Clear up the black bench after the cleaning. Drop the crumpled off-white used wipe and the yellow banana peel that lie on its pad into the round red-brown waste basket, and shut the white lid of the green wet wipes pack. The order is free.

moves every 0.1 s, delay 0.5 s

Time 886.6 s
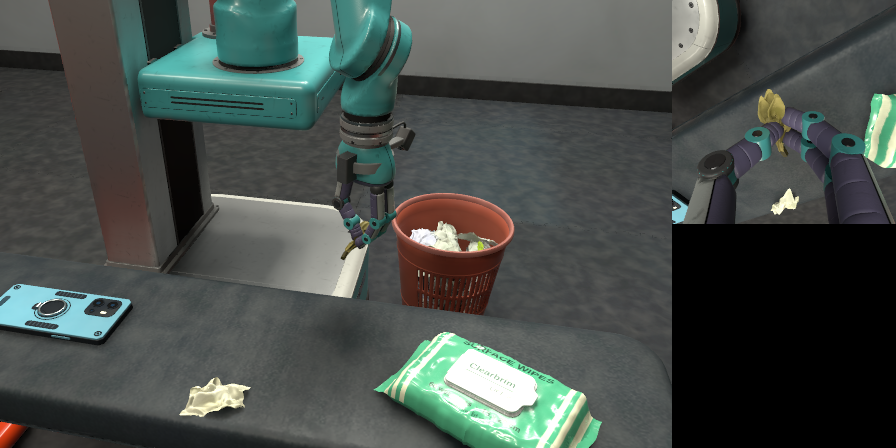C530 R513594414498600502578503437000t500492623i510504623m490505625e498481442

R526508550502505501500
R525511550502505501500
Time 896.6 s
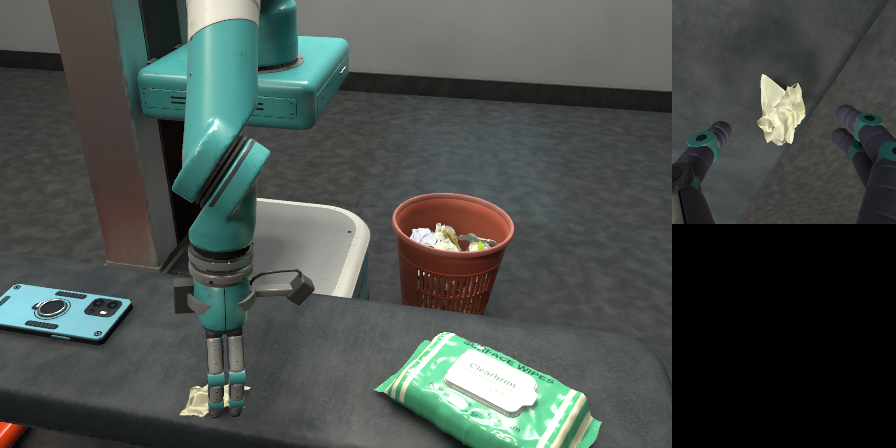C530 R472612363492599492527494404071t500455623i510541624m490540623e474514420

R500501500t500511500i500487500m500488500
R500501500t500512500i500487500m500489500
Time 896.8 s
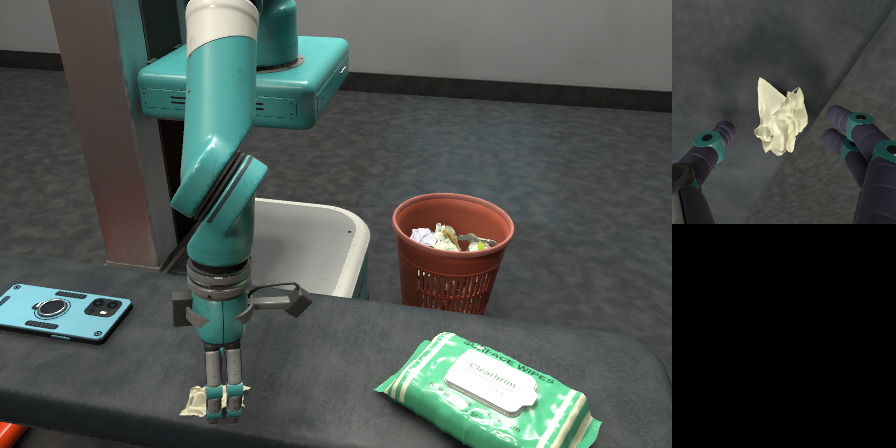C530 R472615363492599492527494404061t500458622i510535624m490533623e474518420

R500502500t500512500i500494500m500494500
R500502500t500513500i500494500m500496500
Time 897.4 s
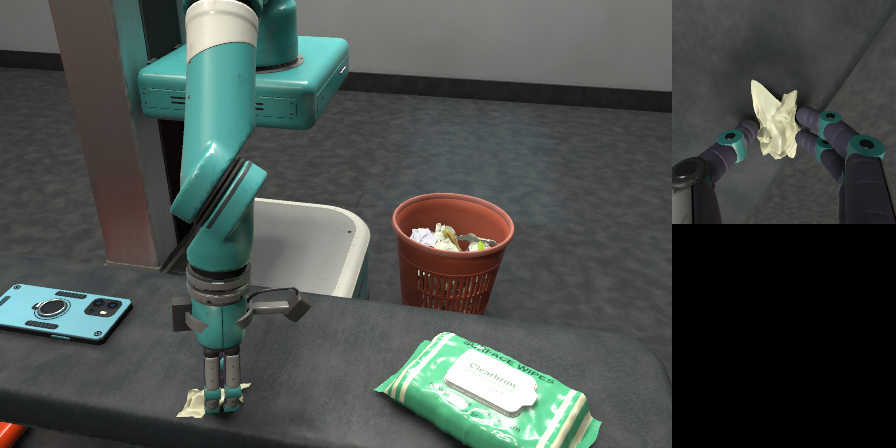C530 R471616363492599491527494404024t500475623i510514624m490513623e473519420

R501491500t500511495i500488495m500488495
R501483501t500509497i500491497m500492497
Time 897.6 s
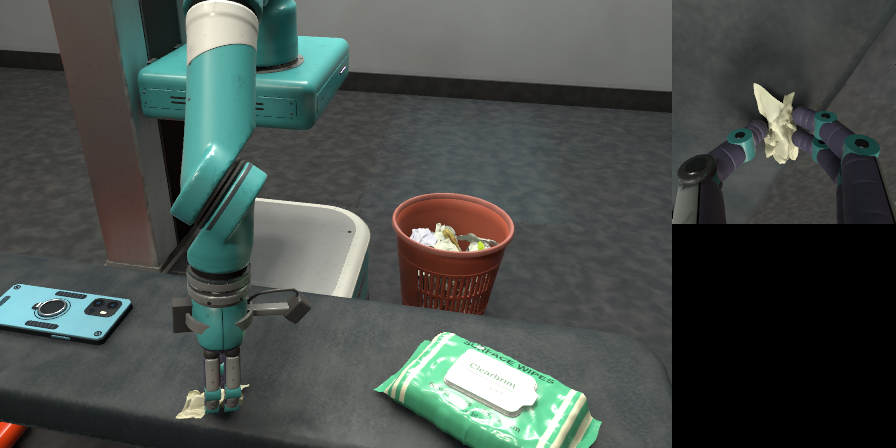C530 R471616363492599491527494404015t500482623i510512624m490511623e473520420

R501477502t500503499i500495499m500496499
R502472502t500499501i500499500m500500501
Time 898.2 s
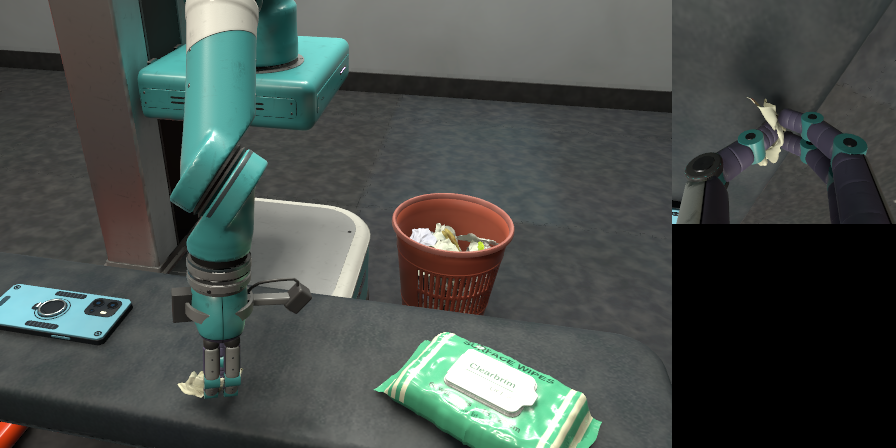C530 R472612363492599491527494404000t500490620i510503622m490502621e474517420

R501491501
Rt500499500
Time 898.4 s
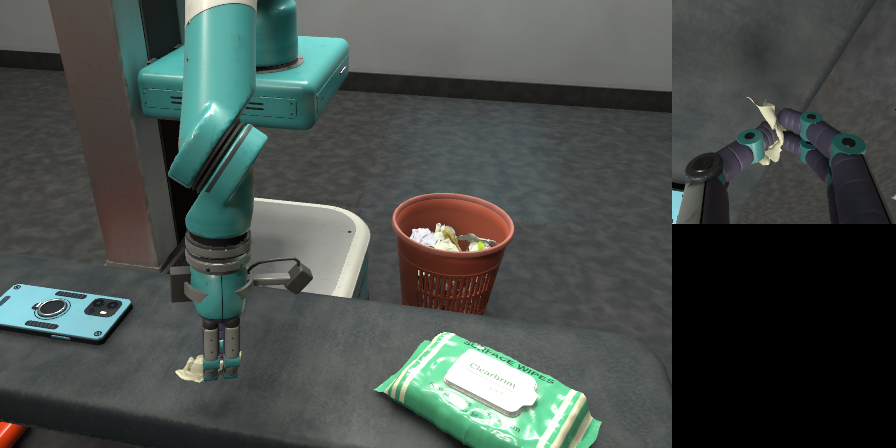C530 R472604364492599491527494404000t500488621i510503622m490503622e474508422

Rt500499501i500501501m500500501
R500500500
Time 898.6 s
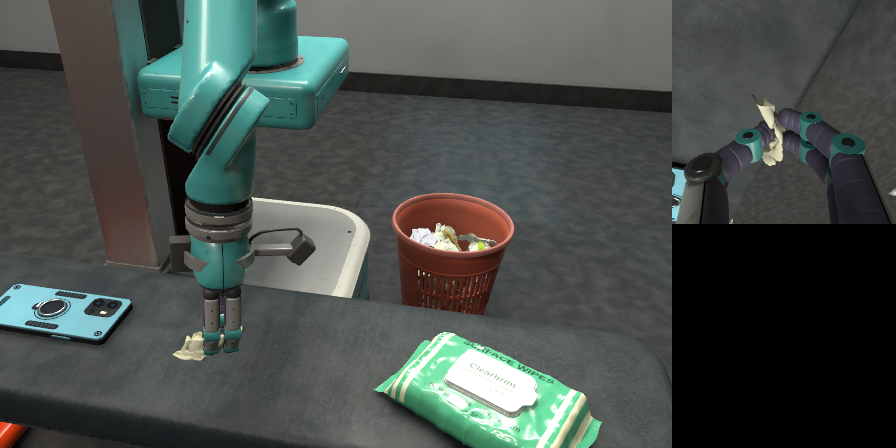C530 R473598364492599491527494404001t500488621i510502622m490503622e474505422

Rm500501500
hold
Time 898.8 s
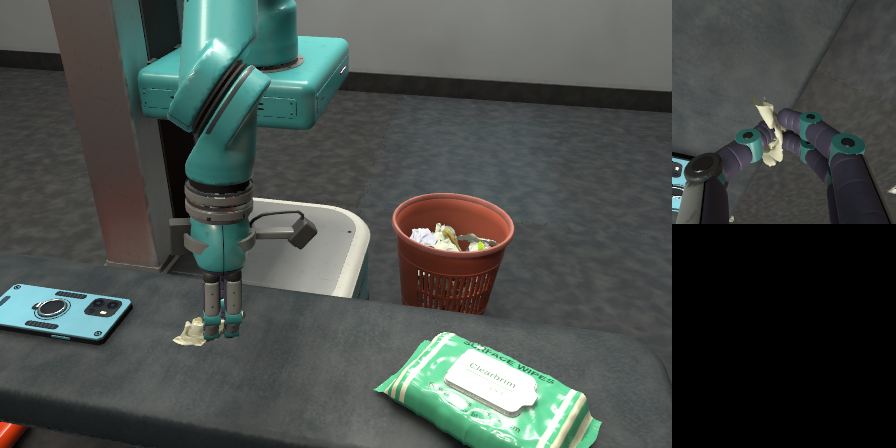C530 R473595365492599491527494404000t500488621i510502622m490503622e474501424

R501500501t500502499i500498499m500499499
R506500508t500505498i500495498m500496498
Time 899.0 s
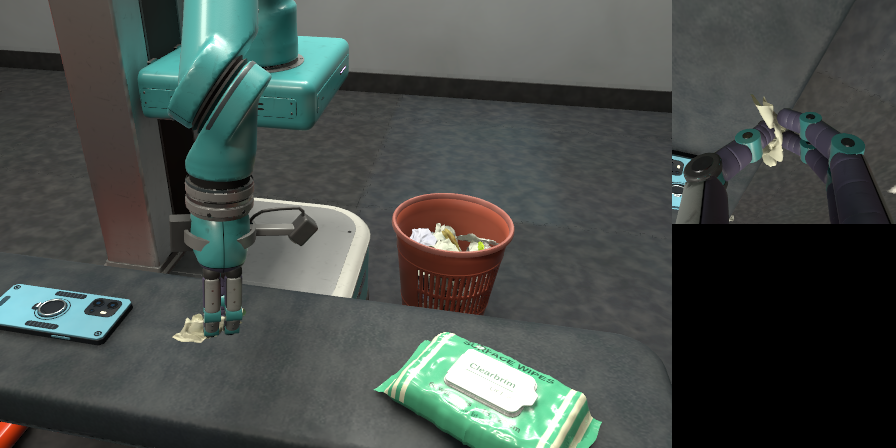C530 R473594365492599491527494404001t500487621i510502622m490503623e474501424

R512500517501499500500t500509496i500493497m500493497
R519500529502497500500t500510496i500492497m500492497
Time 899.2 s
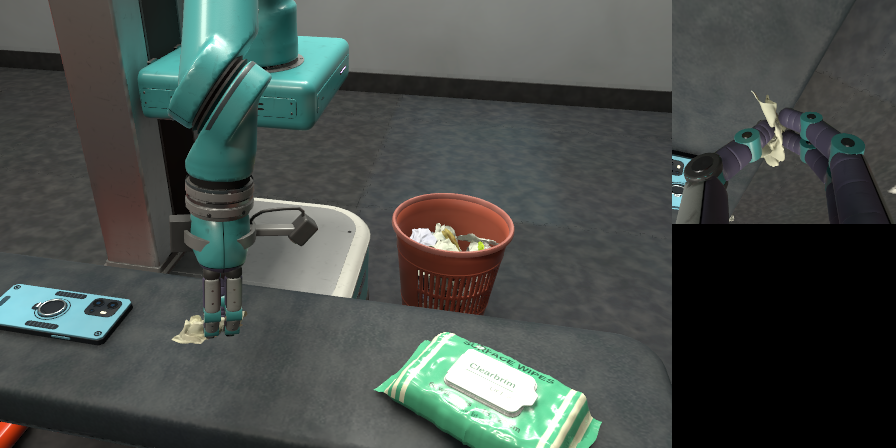C530 R473594365492599491527494404002t500486622i510503623m490503623e474501424

R525500538503496500500
R529500543503496501500t500511496i500492496m500492497
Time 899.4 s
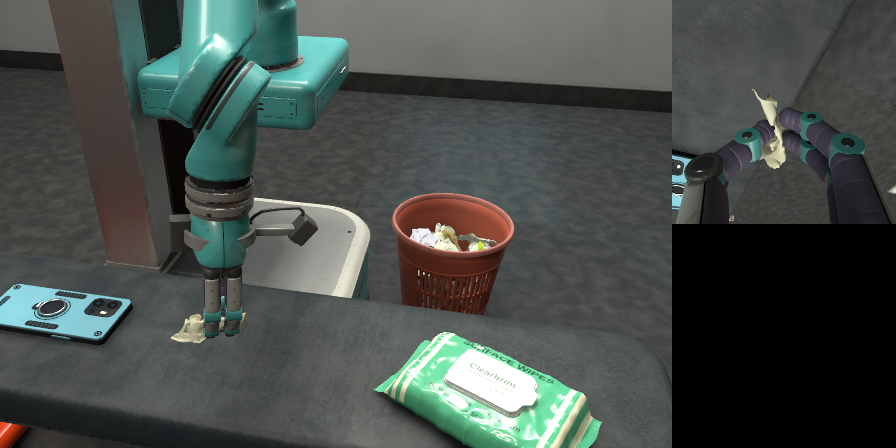C530 R473594365492599491527494404002t500487622i510503623m490503623e474500424

R531500545503497501500m500492496
R531500545503497500500t500514494i500489495m500490495
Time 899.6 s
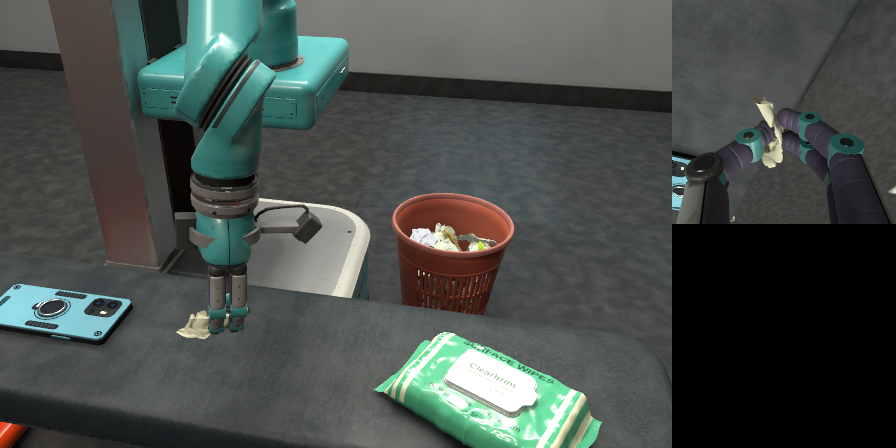C530 R476594368492599492528494404000t500488621i510502622m490502622e476498425

R530500545503496500500t500516492i500487493m500488493
R529500546503496500500t500518490i500485492m500486492
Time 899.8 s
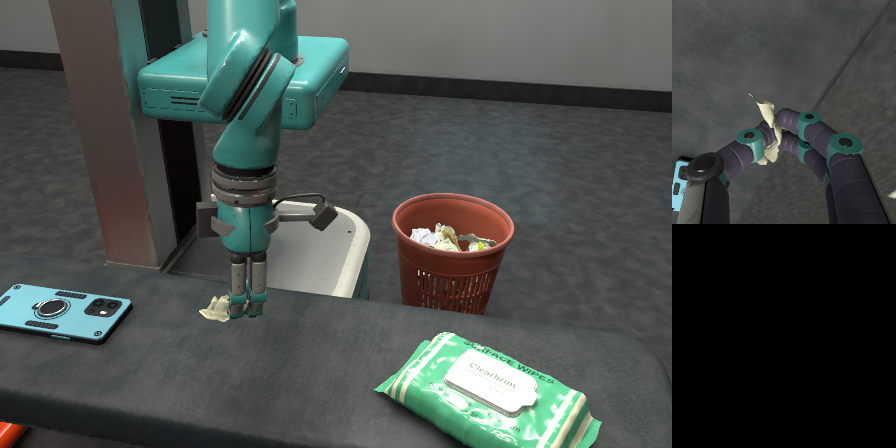C530 R481594376492599493531496405000t500488621i510501622m490501622e479493427

R529500547504496500500t500521489i500483491m500484491
R529500547504496500500t500523487i500482489m500482490
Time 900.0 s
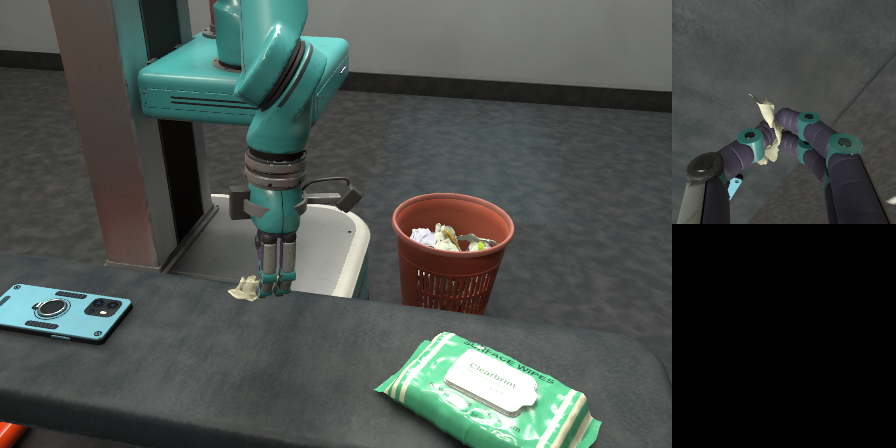C530 R486595383491599494533498406000t500489621i510502623m490501622e481491429

R529500546503496500500
R529500547503496500500
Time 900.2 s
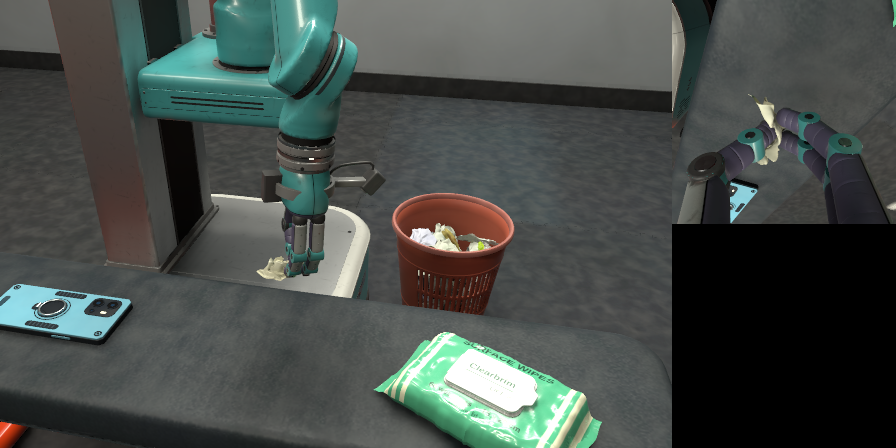C530 R493594393491600496535499406000t500489621i510502623m490501622e486486432

R528501547504496500500
R527501547504496500500
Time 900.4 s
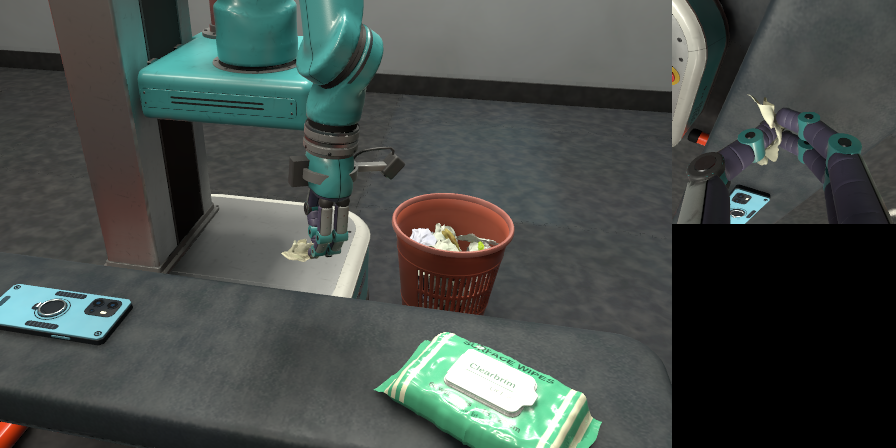C530 R500594405491600498539502408000t500489621i510502623m490501622e492482438

R527502547503497500500
R527504547503497500500
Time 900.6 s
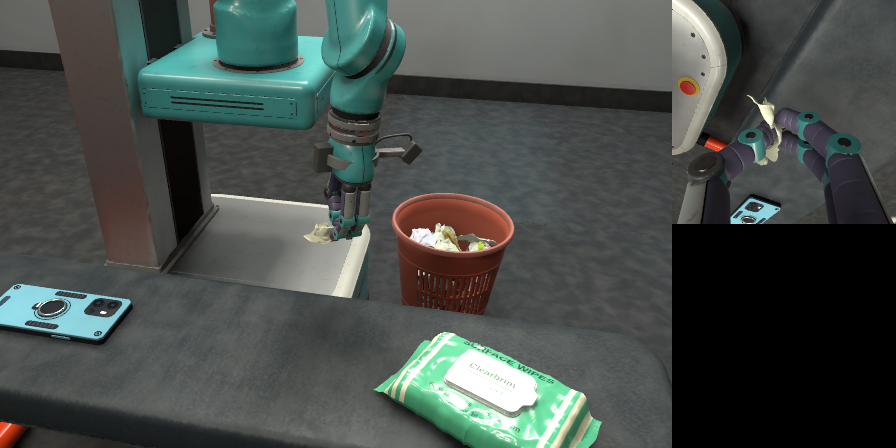C530 R505594412491600499541503409000t500489621i510502623m490501622e495481440

R527506547504496500500
R526509548504496500500
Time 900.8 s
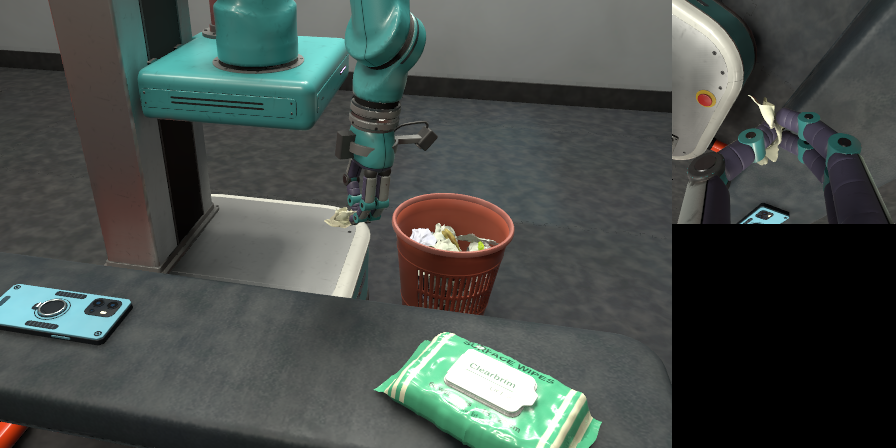C530 R513595425490600501544505410000t500489621i510501623m490501622e502478447

R526512547503496500500
R525516546503496500500
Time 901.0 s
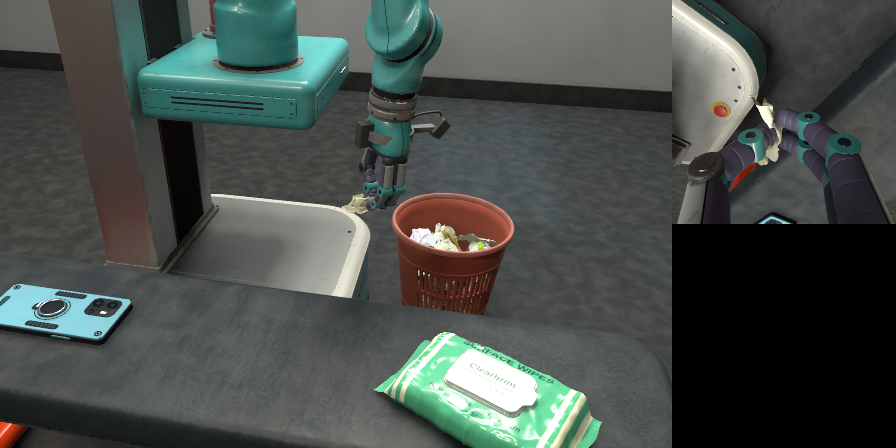C530 R517595432490599503546507411000t500489621i510501623m490501622e505478449

R524519546503497499500
R523522545504497499500
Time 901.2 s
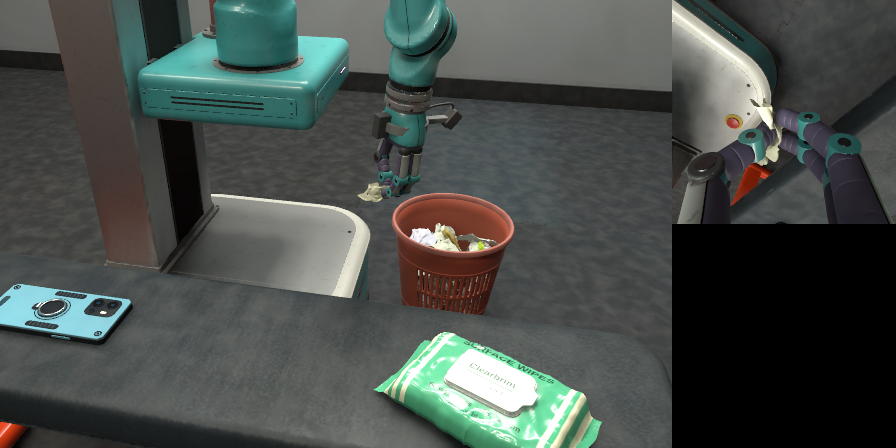C530 R522596442489599504548509413000t500489621i510501623m490501622e510477454

R523525544504496500500
R522528542503496500500
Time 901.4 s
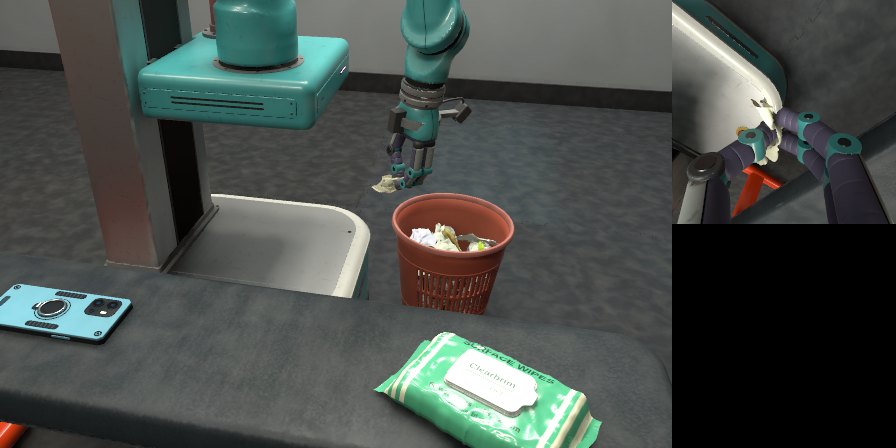C530 R528598452489599506550511414000t500489621i510501623m490501622e516478459

R521530541503497500500
R520533540503497499500
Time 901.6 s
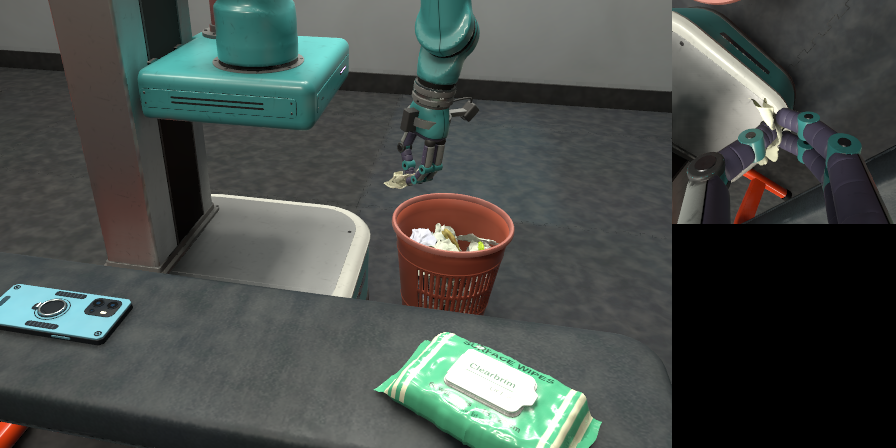C530 R533601462488599507553512416000t500489621i510501623m490501622e522481465

R520535539503497499500
R519537537503497499500
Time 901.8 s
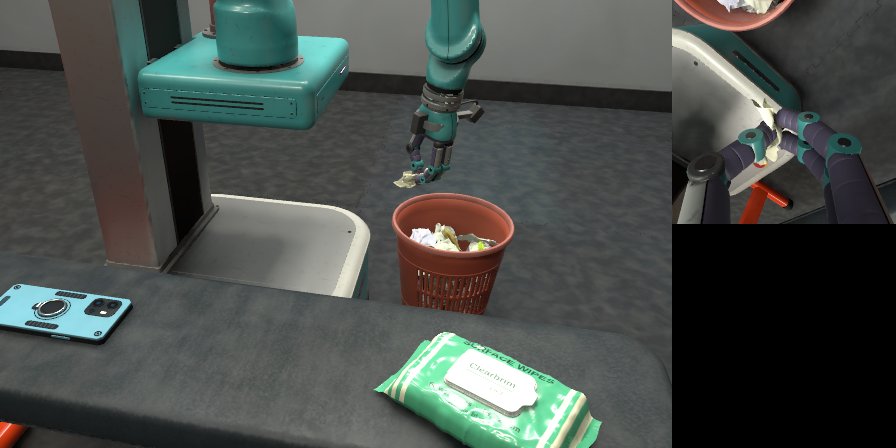C530 R539607474488599510555515418000t500489621i510501623m490501622e530488474

R518539536503498500500
R517540534503498500500
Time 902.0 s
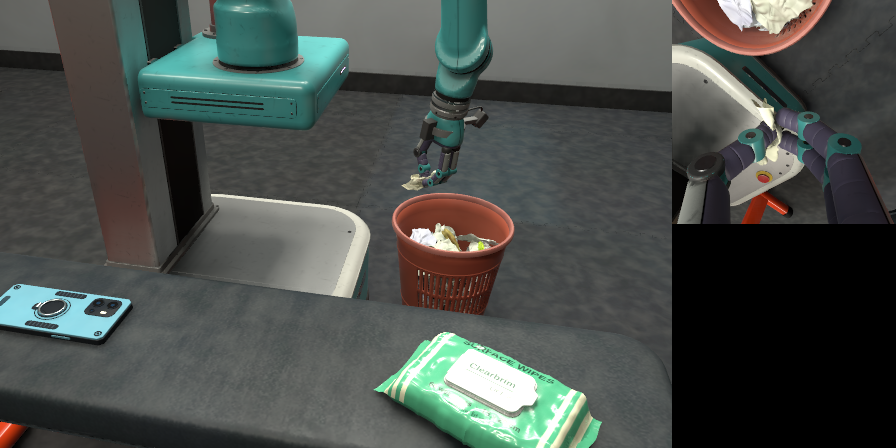C530 R542612481487599510557516419000t500489621i510501623m490501622e533490477

R516540532502498499500
R514536527502498499500
